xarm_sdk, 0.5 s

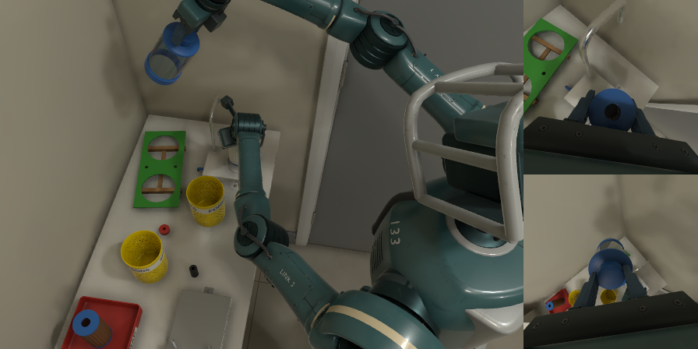R 693 -74 483, 52 13 -85, 7 -99 -11, 43. L 623 -136 122, 43 -28 -86, -54 -84 0, 55. Base. Camera 89 439 1106, 34 -44 -83, -78 -62 1
right.set_servo_cartesian([693.4, -73.7, 483.2, -172.9, -31.6, 0.3])
right.set_gripper_position(329)
left.set_servo_cartesian([623.5, -135.7, 121.8, 179.8, -31.1, -32.7])
left.set_gripper_position(429)
base.move(0.0, 0.0, 0.0)

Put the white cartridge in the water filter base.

right.set_servo_cartesian([693.2, -73.6, 484.0, -172.8, -31.7, 0.3])
right.set_gripper_position(254)
left.set_servo_cartesian([623.4, -135.5, 109.7, 179.9, -31.2, -32.7])
left.set_gripper_position(368)
base.move(0.1, 0.0, 0.0)
